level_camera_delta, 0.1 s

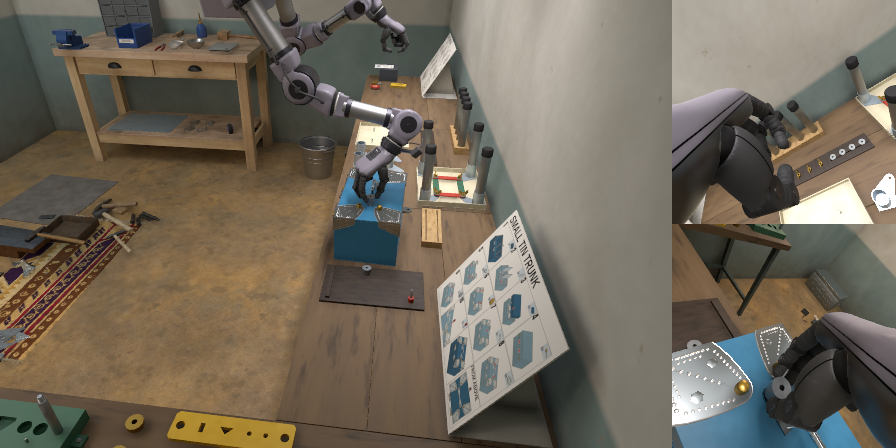R 99 647 1131, -1 100 0, -94 -1 -34, 21, tips 14 26 124, 22 63 126, 5 61 126, -12 42 56, -28 40 51. L 225 420 1834, 5 100 0, -100 5 6, 7, tips 15 -31 108, 22 -62 109, 5 -43 74, -11 -40 66, -27 -38 59. Base. Camera 1623, 0 55 84, 100 0 0

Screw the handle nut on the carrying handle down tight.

R501500500500470500511t501495500i501507499m500508499r500499504l500499503 L500500500500500500501t500499500i500500500m500500500r500500499l500500500
